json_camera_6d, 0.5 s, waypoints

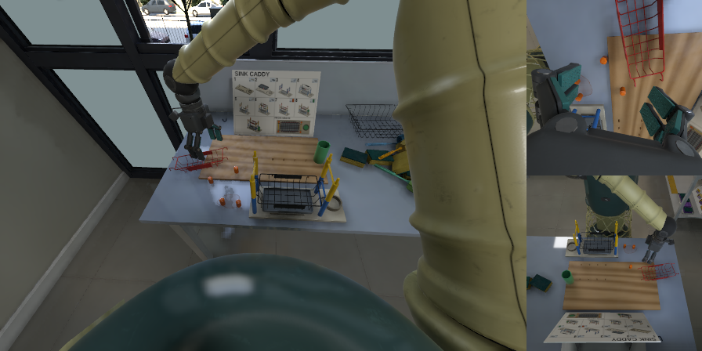R -200 -101 634, 7 69 72, 37 -69 62, 104. Camera 576, 0 -65 -76
{"arm": {"position": [-0.200, -0.101, 0.634], "rotation": [-0.924, -0.226, 0.307, 0.375, -0.692, 0.617], "gripper": 0.104}}

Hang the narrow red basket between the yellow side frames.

{"arm": {"position": [-0.277, -0.090, 0.737], "rotation": [-0.980, 0.198, -0.013, -0.156, -0.729, 0.666], "gripper": 0.104}}
